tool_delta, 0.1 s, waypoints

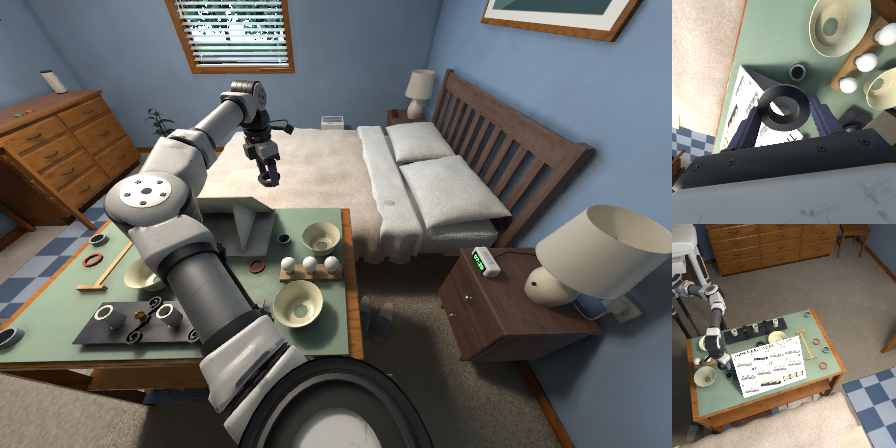R -206 383 590, 0 100 1, 64 1 -76, 65. Base. Head 0 45. Camera 658, 0 71 71, 100 0 0

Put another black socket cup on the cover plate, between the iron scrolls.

R392528468499500500490 B500500500 E499499
